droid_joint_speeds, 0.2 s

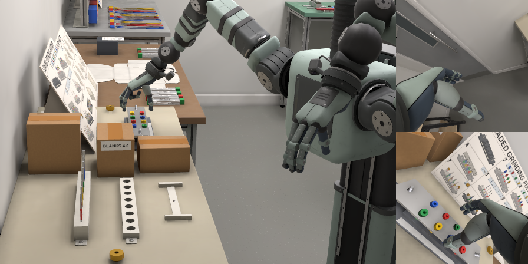R joints 151 45 -80 92 -51 -6 -32, 273 -660 92, 0 0 -100, 92 -40 0, 72, tips 12 -3 105, 20 82 105, 5 81 105, -8 34 55. L joints 166 55 44 98 80 -13 -43, 470 381 330, 0 0 -100, -97 -23 0, 81, tips 13 10 103, 18 -89 104, 3 -89 105, -11 -90 102. Torso joints 727. Base. Camera 1155 1148 718, -49 -80 -33, -86 51 4

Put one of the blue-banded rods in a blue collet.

[0.01, -0.02, -0.01, 0.01, -0.01, -0.01, 0.01, 0.11, 0.000, 0.000, 0.000, 0.000, 0.000, 0.000, 0.000, 0.000, 0.000, 0.000, 0.000, 0.000, 0.00, 0.00, 0.00, 0.00, 0.00, 0.00, 0.00, 0.00, 0.000, 0.000, 0.000, 0.000, 0.000, 0.000, 0.000, 0.000, 0.000, 0.000, 0.000, 0.000, 0.000, 0.000, 0.000, 0.00]
